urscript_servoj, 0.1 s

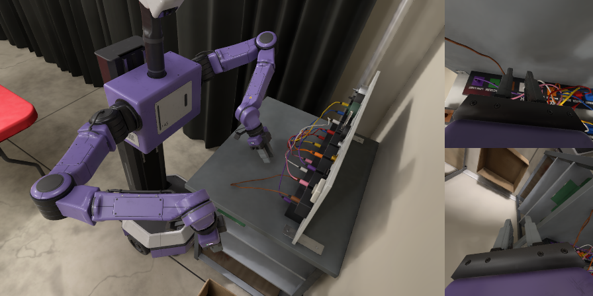R joints 106 67 82 101 -51 -93 16, 543 -297 931, 20 21 -96, -72 70 0, 27. L joints 124 46 49 132 -103 -75 120, 490 159 862, 61 4 -79, -5 100 1, 27. Torso joints 650. Base. Camera 702 -604 1674, -35 60 -72, 82 57 8
servoj([1.8417, 1.1651, 1.4277, 1.7578, -0.8961, -1.6312, 0.2754]) # right
rq_move(180) # right
servoj([2.1583, 0.7948, 0.8612, 2.3046, -1.7998, -1.3124, 2.0872]) # left
rq_move(181) # left
set_torso([0.650])
set_base([0.000, 0.000, 0.0000])

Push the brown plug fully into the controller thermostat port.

servoj([1.8430, 1.1662, 1.4283, 1.7597, -0.8947, -1.6323, 0.2766]) # right
servoj([2.0716, 0.7146, 0.8770, 2.1692, -1.8973, -1.2390, 2.0784]) # left
set_base([0.000, 0.000, -0.0003])
